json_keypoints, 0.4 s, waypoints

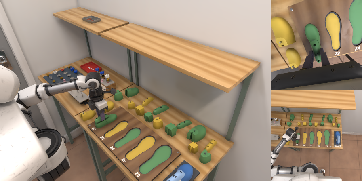R 549 186 68, 0 0 -100, -6 -100 0, 23. Base. Camera 228 -512 765, 51 63 -59, 75 -66 -6
{"arm": {"points": [548.9, 185.1, 187.7, 550.2, 207.0, 67.8, 547.7, 164.2, 67.6]}, "base": [0.0, 0.0, 0.000]}

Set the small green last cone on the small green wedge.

{"arm": {"points": [550.9, 185.4, 178.7, 551.9, 202.2, 58.8, 550.0, 169.4, 58.6]}}
